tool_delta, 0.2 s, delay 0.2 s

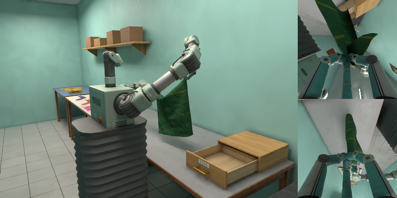R 245 155 1444, -6 93 36, -100 -8 3, 0, tips 0 -9 143, 6 1 141, -9 2 142. L 57 310 1691, 51 23 -83, 85 3 53, 0, tips 0 9 143, 6 -5 142, -4 -4 142. Base. Camera 691, 0 20 98, 100 3 0

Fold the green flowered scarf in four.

R505493527498498528527t500523484i472486474m531485473 L487524462492519530527t500477483i472517474m527518473
